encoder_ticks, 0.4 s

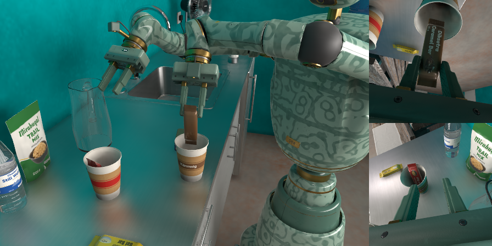R joints 92 34 -61 78 -131 72 -9, 713 -156 238, 69 41 -60, 51 -86 1, 40. L joints 120 -6 -102 68 131 -129 -16, 559 5 198, 38 44 -81, -75 66 0, 33. Torso joints 303. Camera 907 593 526, -43 -77 -46, -87 49 0
3093,2429,1356,2937,558,2862,1942,40,3416,1974,887,2823,3535,575,1868,33,303

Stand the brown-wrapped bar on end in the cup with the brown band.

3093,2430,1356,2938,558,2862,1943,40,3324,1975,854,2861,3430,642,1892,27,303
